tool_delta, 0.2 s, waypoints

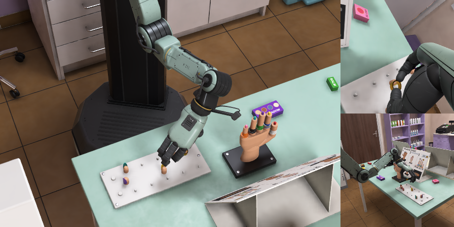R 60 1471 978, -13 99 10, -62 0 -79, 38, tips 23 37 128, 24 73 130, 6 115 144, -16 104 137. Base. Camera 1562, 1 79 61, 100 -1 0

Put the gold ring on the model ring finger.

R505491477500499498485t501505498i501496498m500500500r500499500
